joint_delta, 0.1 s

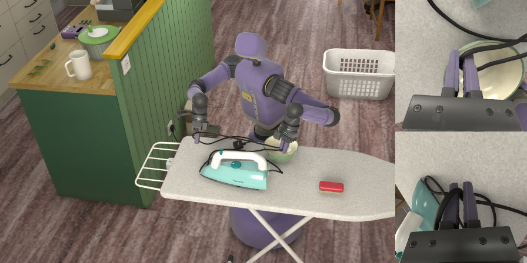R joints 93 2 -64 70 -118 94 112, 473 57 954, 34 16 -93, -72 -59 -37, 5. L joints 141 103 -101 117 -88 104 20, 282 371 975, 31 -2 -95, 8 -100 5, 5. Torso joints 271. Camera 1345 1321 2194, -45 -65 -61, -77 63 -9

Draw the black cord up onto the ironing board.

R500501502483498488489499 L500500500499500501499499
